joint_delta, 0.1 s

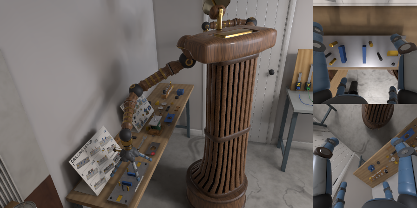R joints 62 104 -78 131 109 -90 25, 498 -229 531, 0 0 -100, 71 71 -1, 195, tips 0 -110 179, 109 0 179, 0 109 179, -109 0 179. L joints 68 66 102 79 -69 -74 28, -137 848 87, -2 -1 -100, 100 0 -2, 195, tips 0 108 179, 142 0 161, 0 -108 179, -142 0 161. Torso joints 527. Base. Camera -1329 1136 1195, 82 -35 -46, -43 -90 -8

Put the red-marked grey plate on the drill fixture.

Lt500501499i504500497m500499499r496500497 B500500500
